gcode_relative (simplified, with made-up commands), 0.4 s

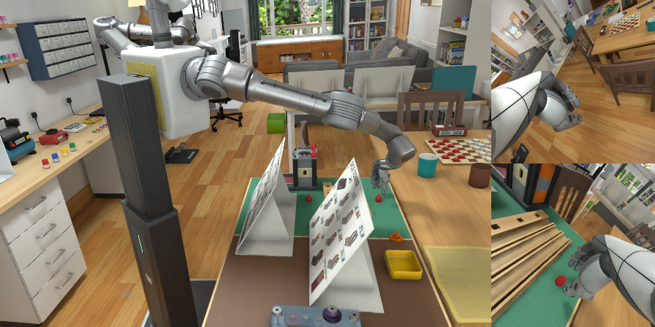R 637 -481 60, 0 0 -100, 57 82 0, 37, tips 14 24 134, 25 77 135, 7 77 135, -11 44 71. L 499 397 489, 0 0 -100, -100 10 0, 12, tips 16 -37 134, 26 -65 136, 7 -65 135, -11 -44 71. Base. Camera -540 -1134 769, 57 72 -40, 76 -65 -8

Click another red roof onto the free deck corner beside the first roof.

T1 G91 G1 X0.3 Y0.4 Z-28.2
T2 G91 G1 X0.0 Y0.0 Z0.0 A0.0 B0.0 C0.0 S12.3
